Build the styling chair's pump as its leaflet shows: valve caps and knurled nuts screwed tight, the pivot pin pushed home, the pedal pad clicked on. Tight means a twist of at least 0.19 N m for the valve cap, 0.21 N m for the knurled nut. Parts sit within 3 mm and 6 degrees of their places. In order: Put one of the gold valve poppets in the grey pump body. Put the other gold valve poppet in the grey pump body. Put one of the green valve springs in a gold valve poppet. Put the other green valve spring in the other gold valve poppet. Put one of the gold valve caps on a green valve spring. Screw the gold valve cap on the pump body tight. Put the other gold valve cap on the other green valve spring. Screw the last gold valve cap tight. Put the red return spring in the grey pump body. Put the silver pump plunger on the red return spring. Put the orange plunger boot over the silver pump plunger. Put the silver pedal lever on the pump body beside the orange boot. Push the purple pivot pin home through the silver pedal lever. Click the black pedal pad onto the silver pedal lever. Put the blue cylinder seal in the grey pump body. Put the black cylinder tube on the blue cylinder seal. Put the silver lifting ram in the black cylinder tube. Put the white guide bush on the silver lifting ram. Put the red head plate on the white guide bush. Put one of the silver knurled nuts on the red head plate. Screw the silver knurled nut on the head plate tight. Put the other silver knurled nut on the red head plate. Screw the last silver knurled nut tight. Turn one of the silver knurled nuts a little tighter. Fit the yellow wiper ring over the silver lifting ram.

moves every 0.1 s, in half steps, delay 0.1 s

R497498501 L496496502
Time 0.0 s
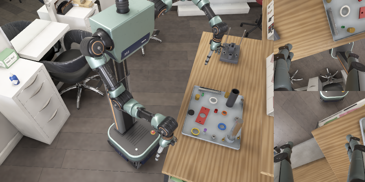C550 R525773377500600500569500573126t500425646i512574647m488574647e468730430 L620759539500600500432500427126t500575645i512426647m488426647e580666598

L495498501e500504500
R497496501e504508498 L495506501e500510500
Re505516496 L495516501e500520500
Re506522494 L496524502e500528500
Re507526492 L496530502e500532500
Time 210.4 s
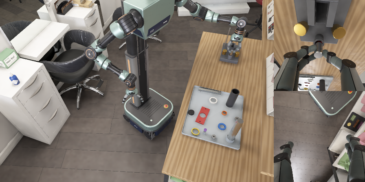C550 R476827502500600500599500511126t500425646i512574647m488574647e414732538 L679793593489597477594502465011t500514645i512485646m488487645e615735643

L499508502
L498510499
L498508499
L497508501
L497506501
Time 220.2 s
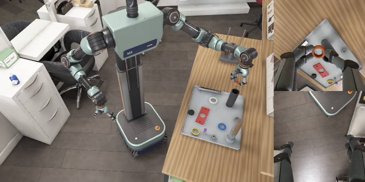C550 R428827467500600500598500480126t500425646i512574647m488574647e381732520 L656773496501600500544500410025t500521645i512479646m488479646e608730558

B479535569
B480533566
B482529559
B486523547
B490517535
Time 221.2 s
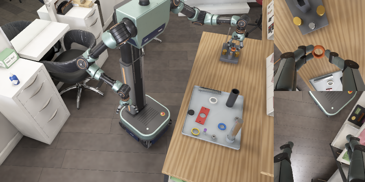C550 R465827478500600500599500511126t500425646i512574647m488574647e404732513 L673773576501600500569500428025t500521645i512479646m488479646e608731620

hold
hold
hold
hold
hold
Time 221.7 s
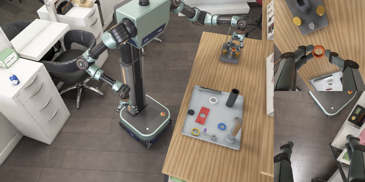C550 R465827478500600500599500511126t500425646i512574647m488574647e404732513 L673773577501600501569500428025t500521645i512479646m488479646e608731619

L499500502
L502508513
L507520525
L511536536502500501500
L514546547
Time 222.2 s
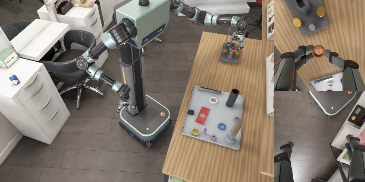C550 R465827478500600500599500511126t500425646i512574647m488574647e404732513 L674776579501600501569500428025t500521645i512479646m488479646e608730621

L517550551501500503500
L516548548501500503500
L512540539
L507526527
L503512515
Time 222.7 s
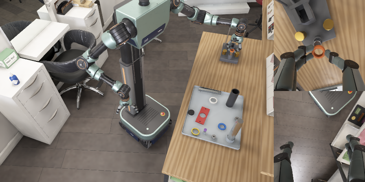C550 R465827478500600500599500511126t500425646i512574647m488574647e404732513 L679789590498600502569502428025t500521645i512479646m488479646e607730623

hold
hold
L497496501
L499498502
L499502502502500501500
L499506502
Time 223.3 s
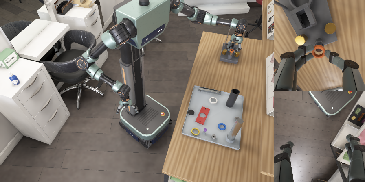C550 R465827478500600500599500511126t500425646i512574647m488574647e404732513 L679790593498600502569502428025t500521645i512479646m488479646e607730623

L497508501
L498510499
L497510501
L497508501
L497508501
